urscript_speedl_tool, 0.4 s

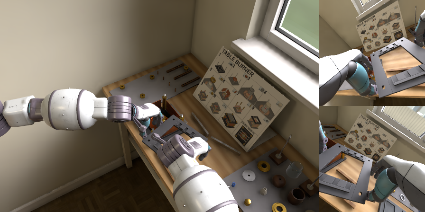R 120 943 560, -1 100 5, 78 -2 62, 58, tips 21 19 153, 34 97 154, 9 97 155. L -37 943 709, 6 100 -1, -61 3 -79, 58, tips 20 -18 154, 30 -97 155, 6 -97 155. Base. Camera 1100, 0 75 66, 100 0 0

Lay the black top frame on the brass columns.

speedl(in_tool([0.006, 0.006, 0.000, 0.02, 0.00, -0.05]), a=5) # right
rq_move(129) # right
set_thumb([0.000, 0.000, 0.000]) # right
set_index([0.001, 0.000, 0.003]) # right
set_middle([0.000, 0.000, 0.000]) # right
speedl(in_tool([-0.007, 0.000, 0.001, -0.01, -0.02, -0.05]), a=5) # left
rq_move(130) # left
set_thumb([0.003, 0.000, -0.001]) # left
set_index([0.000, 0.000, 0.000]) # left
set_middle([0.000, 0.000, 0.000]) # left
set_base([0.000, 0.000, 0.000])
